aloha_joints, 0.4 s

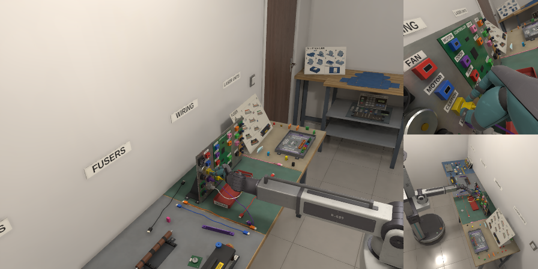R joints 9 88 154 -63 -40 148, 848 -238 1020, 92 -12 -37, -14 -99 -3, 0, tips 15 33 123, 16 58 121, 7 33 70, -8 29 64, -17 31 56. Torso joints 601. Base. Camera 373 1015 1964, 34 -81 -47, -93 -35 -6
[0.164, 1.542, 0.154, -1.096, -0.703, 2.575, 0.00, 0.015, 0.033, 0.123, 0.016, 0.058, 0.121, 0.007, 0.033, 0.070, -0.008, 0.029, 0.064, -0.017, 0.031, 0.056, 0.601, 0.000, 0.000, 0.000]

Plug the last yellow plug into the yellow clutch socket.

[0.163, 1.547, 0.160, -1.066, -0.715, 2.538, 0.00, 0.017, 0.057, 0.113, 0.020, 0.038, 0.115, 0.007, 0.033, 0.070, -0.008, 0.029, 0.062, -0.016, 0.031, 0.057, 0.601, 0.000, 0.000, 0.000]
